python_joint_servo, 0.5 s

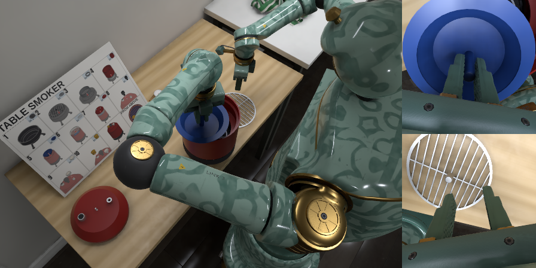R joints 79 60 -98 118 -134 89 15, 386 -272 922, 1 0 -100, 33 -94 0, 36. L joints 107 18 -100 109 129 -97 73, 382 26 1076, 0 0 -100, -71 -70 0, 14. Torso joints 386. Base. Camera 150 464 1812, 24 -45 -86, -88 -48 1
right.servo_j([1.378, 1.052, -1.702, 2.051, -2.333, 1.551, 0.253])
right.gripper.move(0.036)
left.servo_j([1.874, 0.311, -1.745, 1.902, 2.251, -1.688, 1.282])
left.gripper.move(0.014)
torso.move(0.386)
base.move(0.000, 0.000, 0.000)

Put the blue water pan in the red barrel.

right.servo_j([1.378, 1.052, -1.702, 2.052, -2.333, 1.552, 0.254])
left.servo_j([1.846, 0.208, -1.752, 1.826, 2.224, -1.666, 1.301])
left.gripper.move(0.000)
